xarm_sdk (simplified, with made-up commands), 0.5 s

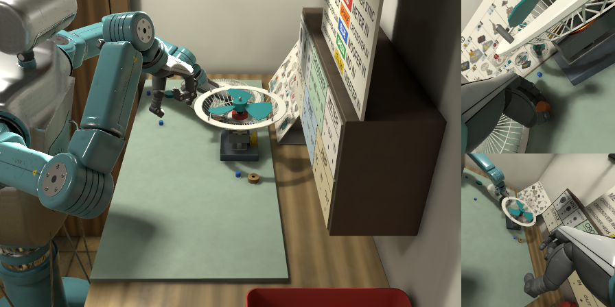R 468 -164 1145, 0 0 -100, 71 71 0, 40, tips 15 9 115, 15 84 117, 6 44 74. L 547 356 831, 1 0 -100, -98 -18 -1, 21, tips 15 -27 124, 24 -63 125, 7 -64 125. Base. Camera 573 -1144 1671, 1 84 -54, 100 -1 1
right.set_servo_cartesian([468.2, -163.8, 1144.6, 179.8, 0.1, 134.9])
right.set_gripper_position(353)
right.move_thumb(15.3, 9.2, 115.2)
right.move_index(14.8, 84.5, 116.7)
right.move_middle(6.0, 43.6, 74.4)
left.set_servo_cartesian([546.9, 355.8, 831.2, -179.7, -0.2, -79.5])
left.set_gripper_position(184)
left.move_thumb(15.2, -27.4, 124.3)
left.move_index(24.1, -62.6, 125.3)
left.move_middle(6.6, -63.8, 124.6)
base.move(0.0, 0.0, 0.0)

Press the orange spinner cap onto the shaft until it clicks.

right.set_gripper_position(348)
right.move_thumb(15.1, 9.3, 115.2)
right.move_middle(6.0, 43.6, 74.3)
left.set_servo_cartesian([540.6, 368.7, 851.2, -179.7, -0.2, -79.5])
left.set_gripper_position(55)
left.move_thumb(16.1, -39.7, 121.4)
left.move_index(22.8, -55.3, 123.2)
left.move_middle(6.4, -59.1, 122.9)
base.move(0.0, -0.1, 0.0)
